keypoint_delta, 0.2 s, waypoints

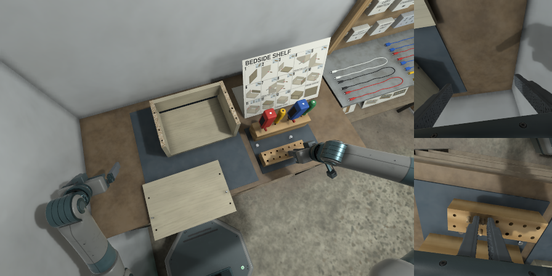R 393 891 262, -10 95 29, -95 0 -32, 16. L -405 772 151, -18 82 55, -95 0 -32, 128. Base. Camera 1810, 0 94 35, 100 0 0

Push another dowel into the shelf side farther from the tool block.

R500499500485500495515500506 L502499501497499499497502499 B500500500
